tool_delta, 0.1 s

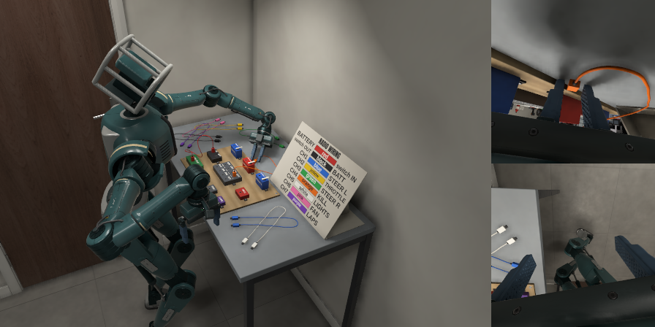R -145 903 935, -1 100 1, -76 0 -65, 110. L 43 1093 1615, -30 68 -67, 92 1 -40, 25. Base. Camera 1109, 0 57 82, 100 1 0

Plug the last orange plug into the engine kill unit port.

R500500500 L500500500500501500476 B500500500
